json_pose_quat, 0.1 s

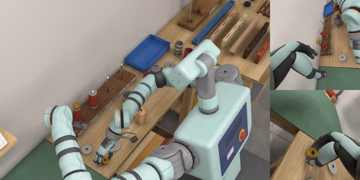R 400 214 15, 0 0 -100, 25 97 0, 29, tips 13 19 104, 18 60 105, 4 60 105. L 487 303 252, 0 0 -100, -64 77 1, 49, tips 12 -9 105, 18 -70 106, 3 -70 105. Base. Camera -168 884 1350, 38 -58 -72, -82 -57 3
{"right": {"position": [0.400, 0.214, 0.015], "rotation": [0.000, -0.128, -0.992, 0.001], "gripper": 0.029, "thumb": [0.013, 0.019, 0.104], "index": [0.018, 0.060, 0.105], "middle": [0.004, 0.060, 0.105]}, "left": {"position": [0.487, 0.303, 0.252], "rotation": [0.001, 0.343, -0.939, -0.003], "gripper": 0.049, "thumb": [0.012, -0.009, 0.105], "index": [0.018, -0.070, 0.106], "middle": [0.003, -0.070, 0.105]}, "base": [0.000, 0.000, 0.000]}

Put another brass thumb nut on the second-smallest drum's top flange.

{"right": {"position": [0.400, 0.214, 0.016], "gripper": 0.015, "thumb": [0.013, 0.020, 0.105], "index": [0.018, 0.059, 0.105], "middle": [0.004, 0.061, 0.105]}, "left": {"thumb": [0.013, -0.008, 0.105], "index": [0.018, -0.071, 0.106], "middle": [0.003, -0.071, 0.105]}}
